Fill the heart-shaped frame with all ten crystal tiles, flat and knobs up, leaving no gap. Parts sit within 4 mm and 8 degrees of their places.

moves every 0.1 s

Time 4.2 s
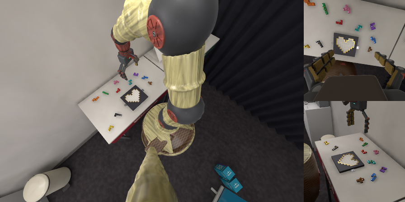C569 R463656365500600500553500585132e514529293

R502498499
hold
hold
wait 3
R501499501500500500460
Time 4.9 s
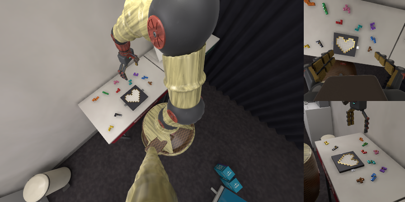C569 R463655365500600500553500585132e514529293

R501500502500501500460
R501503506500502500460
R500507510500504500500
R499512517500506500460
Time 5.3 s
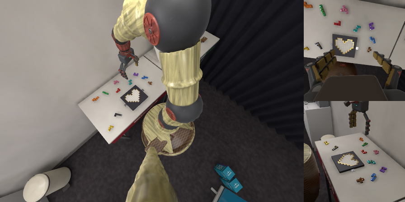C569 R462658369500600500556500583121e512530296

R498517523501507500460
R498523528501509500460
R498526531501511500460
R498530532500512500460
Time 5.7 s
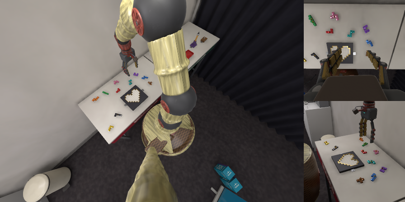C569 R461669381501600500568500573085e506535308

R497532532501512500460
R498533531501512500460
R498533530501511501460
R498535529501512501462
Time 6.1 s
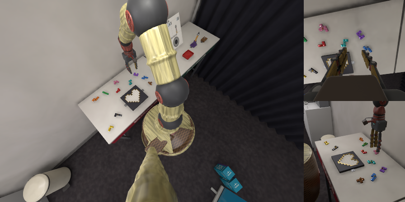C569 R460684395500600499580500560048e499544324

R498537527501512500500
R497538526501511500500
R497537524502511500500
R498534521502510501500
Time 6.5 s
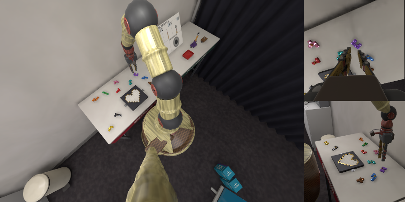C569 R458701406501600499589500546024e493556338

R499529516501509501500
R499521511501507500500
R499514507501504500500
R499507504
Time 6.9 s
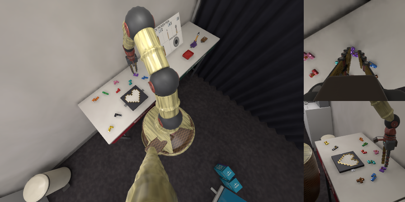C569 R458710411500600499592500538024e491564346

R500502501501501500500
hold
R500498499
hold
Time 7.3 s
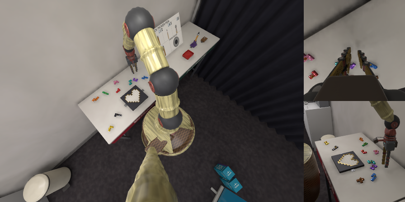C569 R458711411501600500593499537024e490565346

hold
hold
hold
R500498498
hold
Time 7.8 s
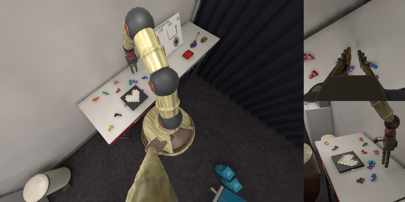C569 R458711411501600500593499537024e490565346

hold
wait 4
R500498495
R500499489500501501500
R500499475
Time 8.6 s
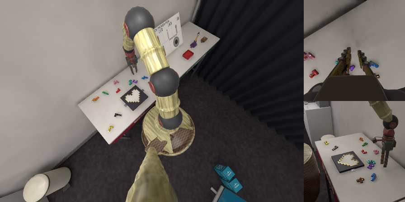C569 R458711407500600500593500537024e490564345

R500499463500501500500
R499498458501502500500
R499500460500502500500
R499499472
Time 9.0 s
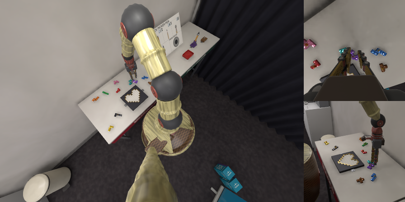C569 R457711391500600501594500535024e490558338

R500499485499501500500
R500499494
hold
hold
hold
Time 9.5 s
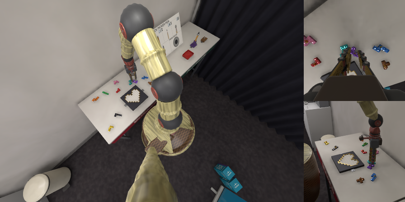C569 R457712389500600500594500534024e490557335

hold
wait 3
R503502496
R505505492
R505508491
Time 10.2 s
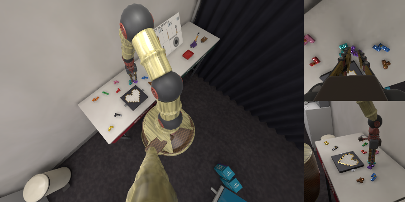C569 R458713387500600500594500534024e490558335

R503509493
R502509495500499500500
R501506498
R501502500
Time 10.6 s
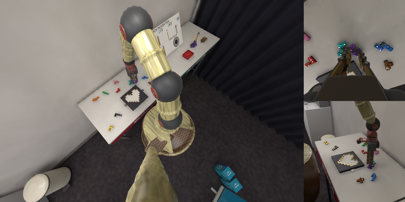C569 R459717385500600500594500535024e489560337

hold
R501500499
hold
R501500499500500500490
R501500499500500500490
R501500499500500500490
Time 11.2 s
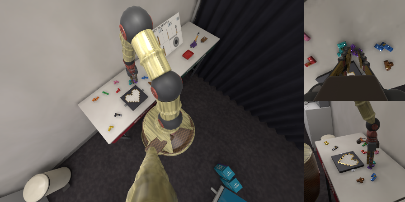C569 R459717386500600500594500535023e489560337

hold
R501500499500500500481
R501499499
hold
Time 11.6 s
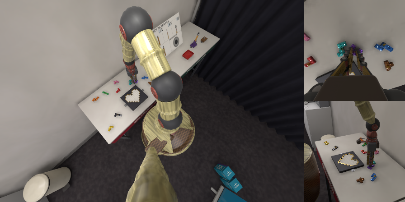C569 R459717386500600500594500535010e489560337

hold
hold
hold
hold
R501494499
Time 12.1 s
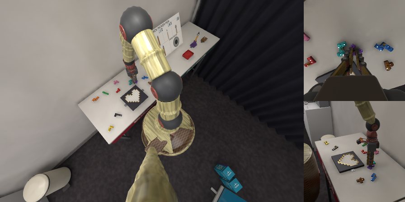C569 R459717385500600500594500535009e489560337

R501489499
R500482500
R500480500
R500486499
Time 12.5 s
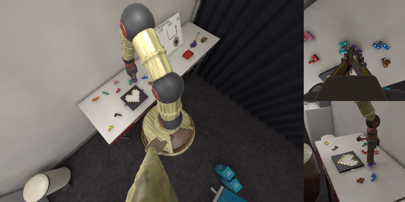C569 R459711386500600501594500535009e491556334

R501495499
hold
hold
hold
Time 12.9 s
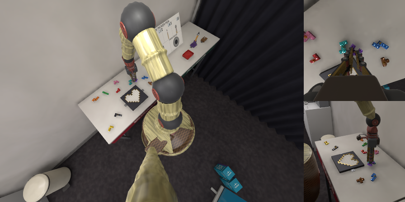C569 R459710385500600500594500535009e491556333

hold
R501494498500499500500
R501489498500496500500
R501486496500490500500
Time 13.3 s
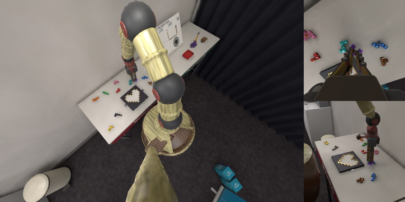C569 R459708385500600500593500537009e492554332

R501486493500483500500
R501490490500474500500
R501496488500467500500
R501499487500464500500
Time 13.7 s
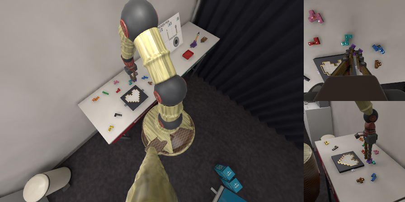C569 R459705382500600501573500568009e493551328

R502499486499462500500
R502499485499461500500
R502498485500461500500
R502498486500461500500
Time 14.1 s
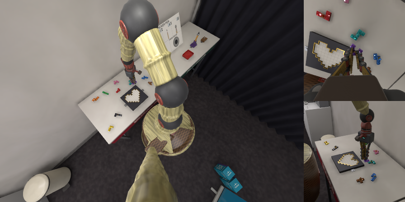C569 R460705375500600500523500597009e493550325

R502499486500461500500
R502499486500461500500
R502498485500461500500
R502498486500461500500
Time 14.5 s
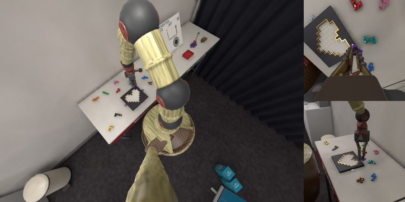C569 R460705370500600501465500594009e493548322

R502499486499461500500e498497498
R502499486499461500500
R502498486500461501500
R502499486500462501500
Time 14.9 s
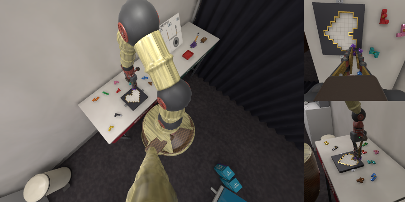C569 R461706364500600500419500558009e494547319

R502499487500465500500
R502500490500471500500
R502502492499478500500
R501505495499487500500
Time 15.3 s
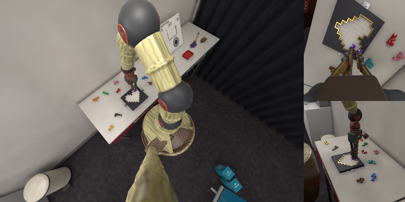C569 R461706360500600500402500518009e493547318

R501507498500494500500
R501509499
R501508499
R501506500
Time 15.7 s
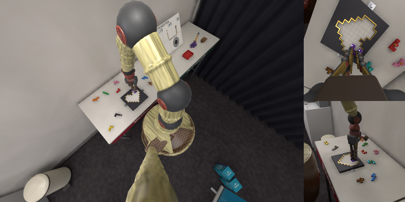C569 R461711359500600500401500512009e492549320

R501503500
hold
R501500499
R501499499500499500500
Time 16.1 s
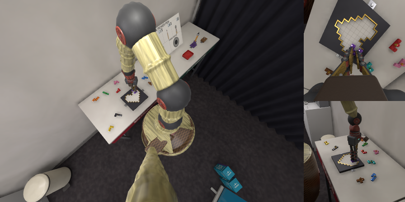C569 R461712359500600500401500513009e491550320

hold
hold
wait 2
R502499500
R502499501
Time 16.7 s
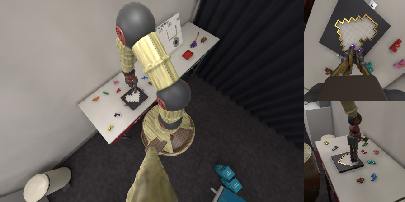C569 R461712359500600500401500512009e491550321

hold
hold
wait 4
R501500499
R501501498
